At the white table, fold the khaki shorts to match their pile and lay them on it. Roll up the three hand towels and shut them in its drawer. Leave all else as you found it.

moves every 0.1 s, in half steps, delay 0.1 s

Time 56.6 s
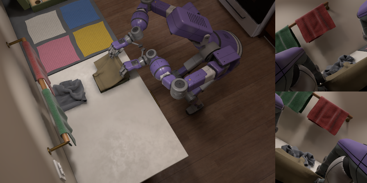C564 R460881497449578463431438464003t515532624i521550626m509551626r487547622e518863598 L476881467441578479570562536002t515467624i522449626m504449626r487451622e559848421

R514528507498500504500 L514528507e496514505
R512528507498500504500 L512528507498500504500e496512505
R511530505498500504500 L511528505498500504500e496514505
R508526504498500504500 L508526504498500504500
R507522503 L505520504
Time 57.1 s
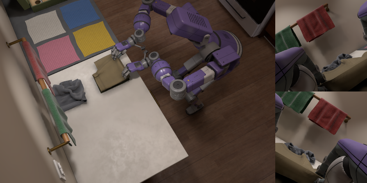C564 R463889499446575462433434466003t515532624i521550626m509551626r487547622e521866600 L479889469438575478567566535002t515467624i522449626m504449626r487451622e558852422

R504516502 L504516502
R503512501 L503512501
hold
R500504500500500500500
L500504500
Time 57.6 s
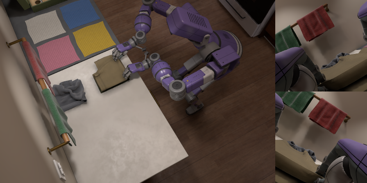C564 R464891499445574461434433466003t515532624i521550626m509552626r487547622e521867601 L480891469437574477566567535002t515466624i522449626m504449626r487451623e558854422

Li496528485
hold
R501504502 L503502501
R504502502 L506502501
R507500503 L507500503
R507500503 L507500503
R507498503 L507498503
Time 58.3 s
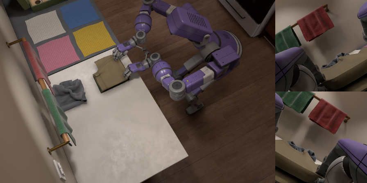C564 R465891500445574461434433466004t515532624i521550626m509552626r487547622e522866601 L481891470437574477566566535002t515466624i522449626m504449626r487451623e558854422

R505498504 L507498503
R504498502 L504498502498500501500
hold
L500498500500500500500
hold
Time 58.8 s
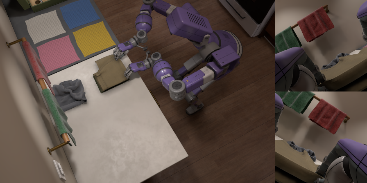C564 R466891500445574461434433466004t515532624i521550626m509552626r487547622e522866602 L482891470437574477566567534002t515466624i522449626m504449626r487451623e558854422

R501498502t505541479i496474486 Lt505459479i496527485m501514492
R504496502t503530487i498485492m496494495r499507501 L503496501t503471487i498516492m500505495r500495500
R505492504t501505498i500508500m495511499r499521502 L504492502t500496498i500492500m500488499r500486501
R505488504t500486501i500521501m498519500r499530501 L507488503t499516500i500479500m500479500r500476501
R505488504t500481501i499524499m498520499r500519499 L508488504t500520501i500476499m501477499r500477499
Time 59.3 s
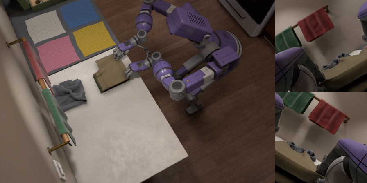C564 R467890501445574461434433466008t515534623i522556626m505559626r486560624e523865603 L483890470437574477566567534007t515465623i521443626m504442625r487442623e558853422

R507490503t499480500i498521498m499517499r502508498 L508490504t500521500i500480498m500483499r501486498e498488504
R508490504t500492500i499509499m499508500r501504498 L508492504t500508500i500492499m500493499r501494498
R508490504t500499500 L508492504t500501500m500499500
R508490504t500502500i500499501 L507490503
R508490504m500499500 L507490503
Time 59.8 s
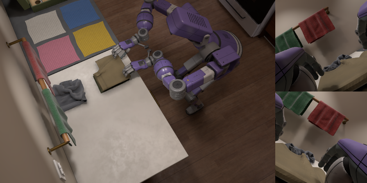C564 R469887502445574461434433466047t515515625i521578625m504578626r487577621e524863604 L485887472437574477566567534047t515485624i521422625m504422625r488423621e558851422

R508492504 L508492504502500499500t500499500i500501500
R508492504501500497500 L508492504501500497500
R508492504502500496500 L509492503501500497500
R508492504 L509492503502500496500
R508492504501500497500 L508492504
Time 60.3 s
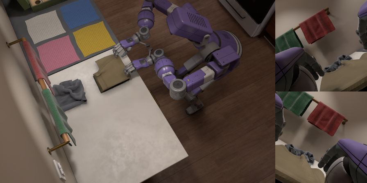C564 R471885503446575462433435465045t515517624i521577626m504577626r487578621e525862605 L487885473438575478567565535045t515483624i521423625m504423625r488423621e558850422

R505496504501500497500
hold
hold
hold
R495486503502500496500 L502488496504500495500
R493472507506500491500 L503472493505500489500
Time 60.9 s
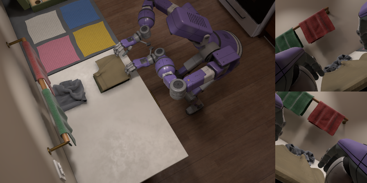C564 R472884504448576462432436465045t515517624i521577626m504577626r487578621e525860606 L488884473439576478568564535045t515483624i521423625m504423625r488423621e559849421

R492456510509500484500 L504458488507500486500e513466484
R491448511511500481500 L503448483509500482500e516458484
R487440506512500478500 L502440477512500478500
R484438498513500477500 L497438471512500475500
R478442488512500475500e458484456 L491440465512500475500
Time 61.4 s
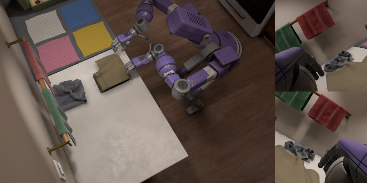C564 R469871506461587470422451460045t515517624i521577626m504577626r487578621e521856603 L489871469453587485577549540045t515483624i521423625m504423625r488423621e563840416

R471444486512500475500e453482445 L485442460513500477500
R470452484510500479500e458484449 L482450459511500481500
R472462483509500484500 L482460462510500483500
R477472487507500488500 L484472472507500488500
R484480491504500492500 L488482479504500492500
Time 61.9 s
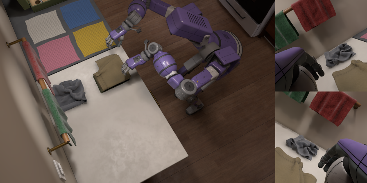C564 R463858502478595478415471456045t515517624i521577626m504577626r487578621e511852589 L485858459471595495585528544045t515483624i521423625m504423625r488423621e567834414

R491490497502500496500 L495492489
hold
L500500500
hold
hold
R502492499e499502496 L501492502e495506503
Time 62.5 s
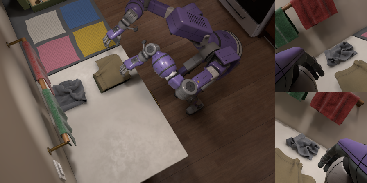C564 R461857502481596480414474455045t515517624i521577626m504577626r487578621e510851588 L485857457473596496586526545045t515483624i521423625m504423625r488423621e567834414

R503478501e498500489 L501476502e490514507
R501464502e498490487 L500462500e489510512
R500454500e499482484 L500454500e490504514
R500444500e497476481 L500444500498500501500e491494518
R500444500e497474481 L500446500e492488517
